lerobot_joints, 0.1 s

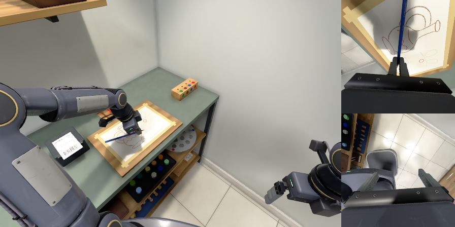R joints -16 -21 -8 126 -23 80 13, 241 -271 165, 0 0 -100, 0 -100 0, 110. L joints 18 18 15 107 -18 44 125, 460 248 69, 20 -18 -96, 85 52 8, 6. Torso joints 451. Base. Camera 51 16 627, 69 14 -71, 20 -98 0
{"right_j1.pos": -15.8, "right_j2.pos": -21.3, "right_j3.pos": -8.3, "right_j4.pos": 125.6, "right_j5.pos": -23.3, "right_j6.pos": 79.5, "right_j7.pos": 13.3, "right_grip.pos": 100, "left_j1.pos": 18.5, "left_j2.pos": 17.9, "left_j3.pos": 14.6, "left_j4.pos": 107.3, "left_j5.pos": -18.3, "left_j6.pos": 44.3, "left_j7.pos": 125.4, "left_grip.pos": 6, "t1.pos": 450.7, "forward.pos": 0.0, "left.pos": 0.0, "turn_left.pos": 0.0}

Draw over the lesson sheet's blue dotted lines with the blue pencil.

{"right_j1.pos": -15.8, "right_j2.pos": -21.4, "right_j3.pos": -8.3, "right_j4.pos": 125.6, "right_j5.pos": -23.3, "right_j6.pos": 79.5, "right_j7.pos": 13.2, "right_grip.pos": 100, "left_j1.pos": 15.7, "left_j2.pos": 17.5, "left_j3.pos": 12.5, "left_j4.pos": 111.4, "left_j5.pos": -17.8, "left_j6.pos": 41.0, "left_j7.pos": 136.3, "left_grip.pos": 0, "t1.pos": 450.7, "forward.pos": 0.0, "left.pos": 0.1, "turn_left.pos": 0.0}
